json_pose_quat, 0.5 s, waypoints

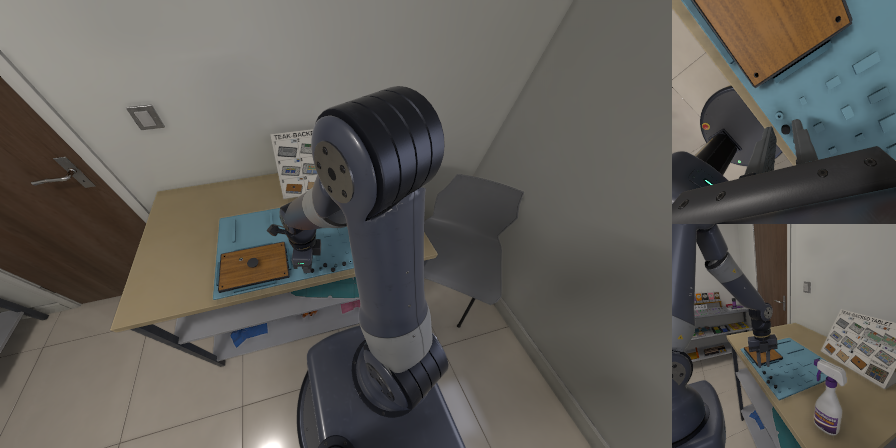R 375 132 54, 0 0 -100, 96 -27 0, 23. Base. Camera 15 135 676, 61 -16 -77, -25 -97 0
{"arm": {"position": [0.375, 0.132, 0.054], "rotation": [0.001, -0.797, -0.604, -0.002], "gripper": 0.023}, "base": [0.000, 0.000, 0.000]}

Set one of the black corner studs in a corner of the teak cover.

{"arm": {"position": [0.371, 0.120, 0.052], "rotation": [0.001, -0.799, -0.601, -0.002]}}
